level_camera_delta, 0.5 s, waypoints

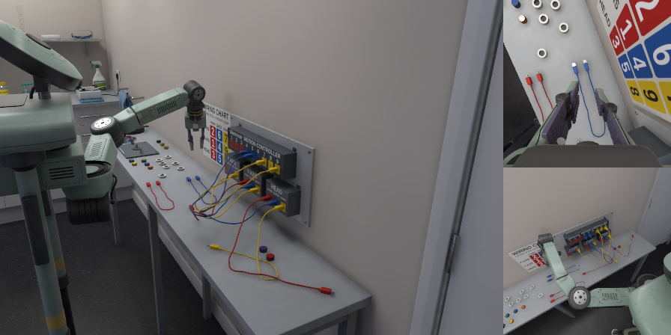R -227 488 1638, -4 95 30, 99 0 12, 28. Base. Camera 678, 0 34 94, 100 -1 0

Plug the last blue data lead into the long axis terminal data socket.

R495580560495471499500 B500500500
